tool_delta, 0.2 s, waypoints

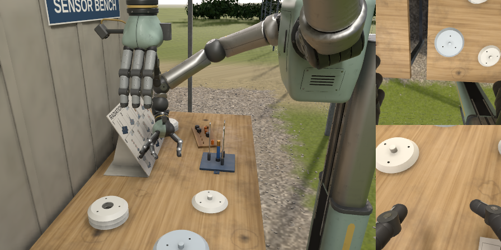R -82 550 1048, 18 65 -74, -96 -4 -26, 74, tips 0 -46 145, 23 102 129, 0 45 147, -23 102 129. L -85 164 605, 0 100 0, 17 0 99, 126, tips 0 76 145, 23 -74 147, 0 -74 147, -23 -74 147. Base. Camera 660, 0 38 93, 100 0 0

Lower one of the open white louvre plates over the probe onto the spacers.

R523544524482501516523t500487500i500501499m500513500r500499501 L500500500 B500500500
